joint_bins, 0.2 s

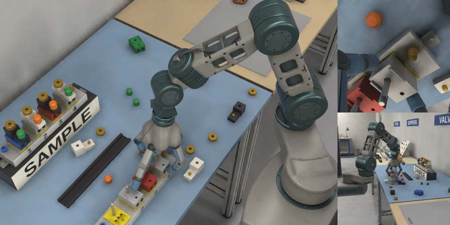R joints 48 -89 18 113 -11 42 -135, 428 164 56, -1 19 -98, -100 -5 0, 63, tips 0 -41 157, 116 0 145, 0 41 157, -115 0 146. Torso joints 573. Base. Camera -19 742 1149, 37 -52 -77, -82 -57 0

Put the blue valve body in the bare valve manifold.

128 128 128 128 128 128 128 101 128 128 128 130 128 126 128 128 128 126 128 126 128 128 128 128
